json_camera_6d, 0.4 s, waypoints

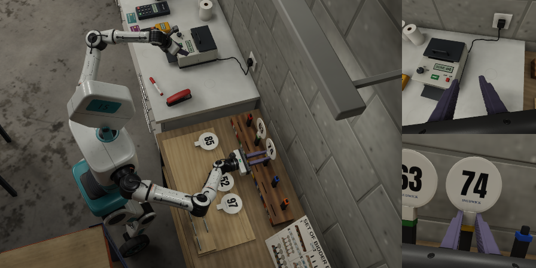R 337 107 2126, 95 -24 17, 30 85 -45, 25. L -93 -433 2167, 44 5 89, 62 70 -35, 44. Base. Camera 2058, 4 -48 -88
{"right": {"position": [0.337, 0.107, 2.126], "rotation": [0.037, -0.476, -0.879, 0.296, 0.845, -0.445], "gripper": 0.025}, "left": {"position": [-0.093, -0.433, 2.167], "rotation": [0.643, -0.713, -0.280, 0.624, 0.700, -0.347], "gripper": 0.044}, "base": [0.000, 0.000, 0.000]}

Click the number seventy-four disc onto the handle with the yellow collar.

{"right": {"position": [0.337, 0.108, 2.129], "rotation": [0.046, -0.473, -0.880, 0.295, 0.848, -0.441], "gripper": 0.000}, "left": {"position": [-0.093, -0.433, 2.167], "rotation": [0.639, -0.715, -0.283, 0.625, 0.697, -0.351], "gripper": 0.044}, "base": [0.000, 0.000, 0.000]}
